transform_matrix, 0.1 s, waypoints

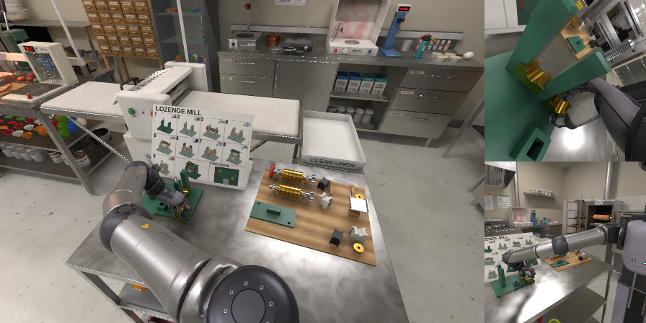R 386 -511 33, 0 0 -100, -100 -1 0, 39, tips 13 13 105, 20 65 105, 5 65 106, -8 34 55. Base. Head -78 40. Camera 69 -86 664, 16 -75 -64, -98 -21 0
matrix: 0.010 -1.000 0.003 0.386 -1.000 -0.010 0.003 -0.511 -0.003 -0.003 -1.000 0.033; gripper: 0.039; thumb: 0.013 0.013 0.105; index: 0.020 0.065 0.105; middle: 0.005 0.065 0.106; ring: -0.008 0.034 0.055
base: 0.000 0.000 0.000
head: -1.360 0.699

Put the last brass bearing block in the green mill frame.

matrix: 0.010 -1.000 0.004 0.386 -1.000 -0.010 -0.023 -0.511 0.023 -0.003 -1.000 0.033; thumb: 0.013 0.012 0.105; middle: 0.005 0.065 0.105
